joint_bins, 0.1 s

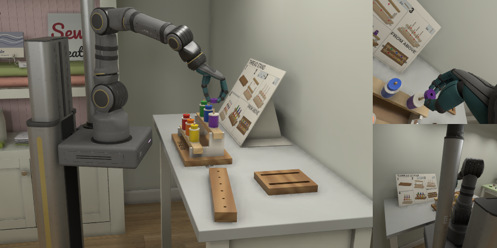R joints 18 -7 -10 111 24 45 -43, 439 -135 195, 0 0 -100, 100 3 0, 19, tips 13 23 104, 20 54 105, 6 54 105. Torso joints 495. Base. Camera 508 -1453 465, -11 96 -26, 99 12 0

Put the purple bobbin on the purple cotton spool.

128 128 128 128 128 128 128 15 128 128 128 128 128 128 128 128 128 128 128 128 128
